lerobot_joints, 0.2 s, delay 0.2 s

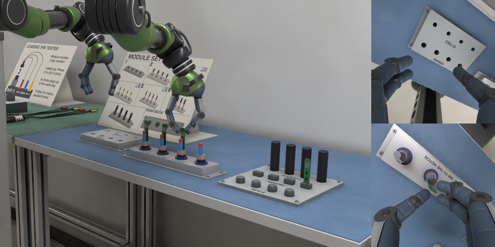R joints -28 5 79 -35 -80 -104, 464 -80 106, -13 0 -99, -69 71 10, 9, tips 0 -13 145, 12 14 146, -12 12 146. L joints 21 2 92 40 -89 96, 485 300 167, 1 1 -100, 43 -90 0, 60, tips 0 39 146, 12 -38 147, -12 -38 147. Torso joints 836. Base. Camera -533 -1002 388, 72 66 -20, 68 -73 2
{"right_j1.pos": -27.6, "right_j2.pos": 5.4, "right_j3.pos": 78.8, "right_j4.pos": -34.9, "right_j5.pos": -79.8, "right_j6.pos": -103.7, "right_grip.pos": 7, "right_thumb_x.pos": 0.0, "right_thumb_y.pos": -12.9, "right_thumb_z.pos": 144.5, "right_index_x.pos": 11.5, "right_index_y.pos": 13.7, "right_index_z.pos": 146.0, "right_middle_x.pos": -11.5, "right_middle_y.pos": 12.1, "right_middle_z.pos": 146.2, "left_j1.pos": 20.7, "left_j2.pos": 2.0, "left_j3.pos": 92.2, "left_j4.pos": 39.5, "left_j5.pos": -89.3, "left_j6.pos": 96.0, "left_grip.pos": 47, "left_thumb_x.pos": 0.0, "left_thumb_y.pos": 38.9, "left_thumb_z.pos": 145.6, "left_index_x.pos": 11.5, "left_index_y.pos": -38.1, "left_index_z.pos": 146.8, "left_middle_x.pos": -11.5, "left_middle_y.pos": -38.0, "left_middle_z.pos": 146.6, "t1.pos": 835.6, "forward.pos": 0.0, "left.pos": 0.0, "turn_left.pos": 0.0}

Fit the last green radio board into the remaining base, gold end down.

{"right_j1.pos": -27.5, "right_j2.pos": 5.1, "right_j3.pos": 80.2, "right_j4.pos": -34.8, "right_j5.pos": -80.7, "right_j6.pos": -104.4, "right_grip.pos": 11, "right_thumb_x.pos": 0.0, "right_thumb_y.pos": -15.9, "right_thumb_z.pos": 145.3, "right_index_x.pos": 11.5, "right_index_y.pos": 15.3, "right_index_z.pos": 146.0, "right_middle_x.pos": -11.5, "right_middle_y.pos": 14.8, "right_middle_z.pos": 146.4, "left_j1.pos": 20.7, "left_j2.pos": 2.0, "left_j3.pos": 92.2, "left_j4.pos": 39.5, "left_j5.pos": -89.3, "left_j6.pos": 96.0, "left_grip.pos": 48, "left_thumb_x.pos": 0.0, "left_thumb_y.pos": 38.7, "left_thumb_z.pos": 145.4, "left_index_x.pos": 11.5, "left_index_y.pos": -38.5, "left_index_z.pos": 146.7, "left_middle_x.pos": -11.5, "left_middle_y.pos": -37.3, "left_middle_z.pos": 146.9, "t1.pos": 835.6, "forward.pos": 0.2, "left.pos": 0.1, "turn_left.pos": 0.0}
